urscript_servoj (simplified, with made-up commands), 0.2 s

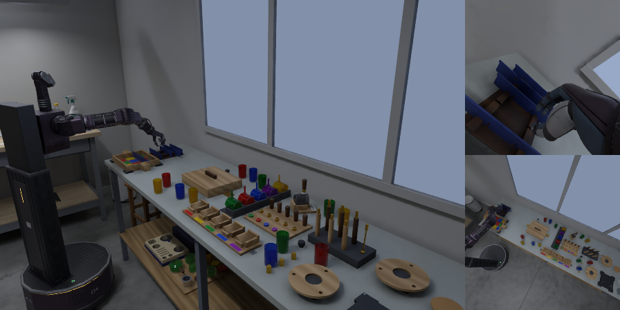R joints 97 36 -119 76 57 -51 81, 659 -228 95, 8 -3 -100, 94 -34 8, 20, tips 12 23 104, 20 55 106, 5 55 105, -8 34 56, -18 33 50. Torso joints 630. Base. Camera -908 -1891 732, 79 53 -31, 55 -83 -2
servoj([1.6921, 0.6210, -2.0773, 1.3231, 0.9908, -0.8940, 1.4064])
rq_move(193)
set_thumb([0.012, 0.023, 0.104])
set_index([0.020, 0.055, 0.106])
set_middle([0.005, 0.055, 0.105])
set_ring([-0.008, 0.034, 0.056])
set_little([-0.018, 0.033, 0.050])
set_torso([0.630])
set_base([0.000, 0.000, 0.0000])

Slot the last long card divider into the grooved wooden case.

servoj([1.6720, 0.5942, -2.0668, 1.2439, 1.0148, -0.8665, 1.3596])
rq_move(192)
set_ring([-0.008, 0.034, 0.055])
set_little([-0.017, 0.032, 0.049])
set_base([0.000, 0.000, -0.0001])
